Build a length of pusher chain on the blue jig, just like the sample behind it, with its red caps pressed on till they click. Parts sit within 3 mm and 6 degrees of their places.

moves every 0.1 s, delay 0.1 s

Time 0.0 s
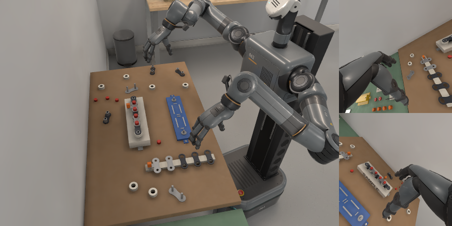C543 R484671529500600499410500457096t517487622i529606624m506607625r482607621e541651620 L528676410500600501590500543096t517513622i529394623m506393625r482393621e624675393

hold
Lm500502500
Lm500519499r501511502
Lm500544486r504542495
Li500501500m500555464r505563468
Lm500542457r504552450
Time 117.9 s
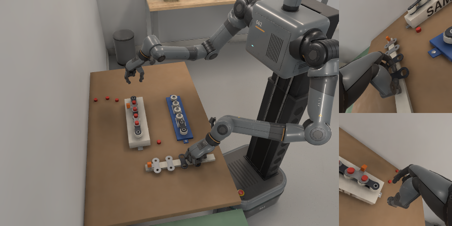C543 R449712539500600500400500493027t517516623i526576625m506544575r487540567e550693579 L524748436500600500594500534009t518472607i525437609m506456572r487460564e636694428

L499486505
L497478511t500496498i499505498m500500499r500499498
L493477526
L489479541t500495498i499507498m500500497r500499498
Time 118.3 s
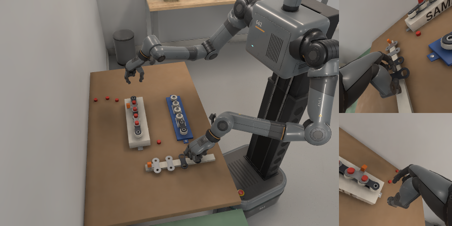C543 R449712539500600500400500492027t517516623i526576625m506544575r487540567e550693579 L524743438500600500594500534009t517472607i525438609m506456569r487459561e635694428

L487481549t501494498r500499498e477507515
L486482550t501493497i499508496m500500497r500499498
L487485549t501492497i499509495m500499498r500500498
L487488550
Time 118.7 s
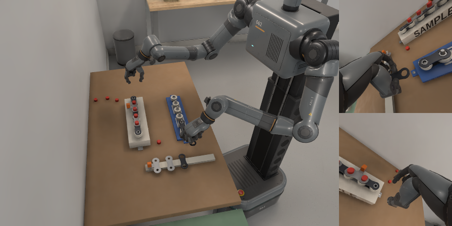C543 R449712539500600500400500493027t517516623i526576625m506544575r487540567e550693579 L519735457500600500594500534008t517472608i525438610m506456566r487458559e626697435

L486492551
L486495552m500500498r500499499e471501523
L486499552e467494512
L487502550e463488506
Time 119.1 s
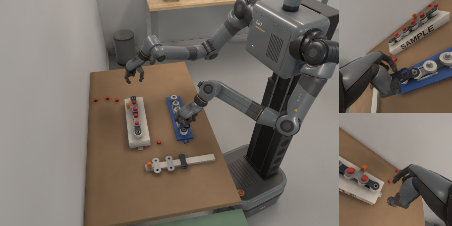C543 R449712539500600500400500493027t517516623i526576625m506544575r487540567e550693579 L513731480500600500594500534009t517472608i525438609m506455565r487458557e615698446

L488505545e469490512
L490507539e478495520
L493506530e486498519
L495505520
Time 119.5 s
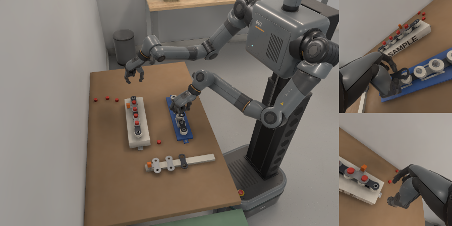C543 R449712539500600500400500493027t517516623i526576625m506544575r487540567e550693579 L508733500500600500594500535009t517472608i525438609m506455563r486457557e601695452

L497503510
hold
hold
hold
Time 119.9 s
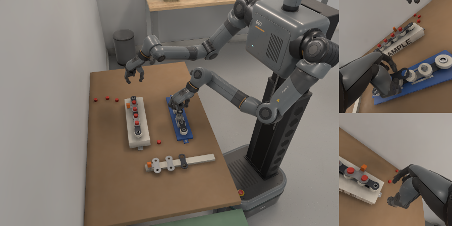C543 R449712539500600500400500493027t517516623i526576625m506544575r487540567e550693579 L507734505500600500594500534009t517472608i525438609m506455563r486457557e599694456

L500507501502499501500
L498514502503498502500
L498514502502498502500
L499510501
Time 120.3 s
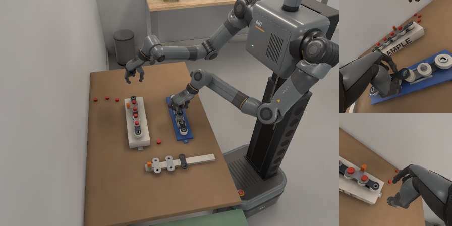C543 R449712539500600500400500492027t517516623i526576625m506544575r487540567e550693579 L506738506499600502593500536009t517472608i525438609m506455563r486457557e600695456

L500509500501500501500
L501507500
L501504499
hold
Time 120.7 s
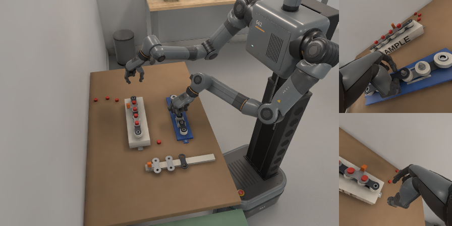C543 R449712539500600500400500492027t517516623i526576625m506544575r487540567e550693579 L506742506497600504593501536009t517472608i525438609m506455563r486457557e601696456

hold
Rt500499500i500502500
Rt500493501i501509501 L500501500
Rt500483501i502518501
Rt500477499i502524499
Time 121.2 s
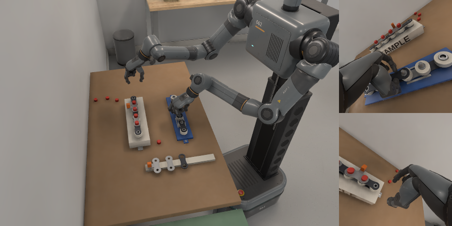C543 R449712539500600500400500493034t517513624i527582626m506544575r487540567e550693579 L506742506497600504593501536009t517472608i525438609m506455563r486457557e601696456

Rt500478498
Ri501512498
hold
hold
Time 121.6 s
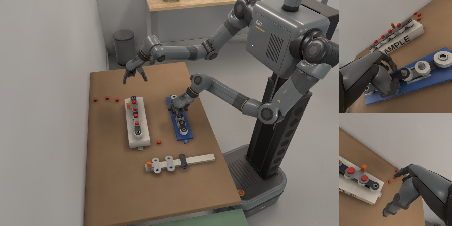C543 R449712539500600500400500492069t517488622i529604624m506544575r487540567e550693579 L506742506497600504593501536009t517472608i525438609m506455563r486457557e601696456

Rt500499500
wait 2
Rt500501500i500497501
Rt500506502i499490502 L500500500t501496499i500504498
Rt500511502i498485501 Lt500501500i500499500
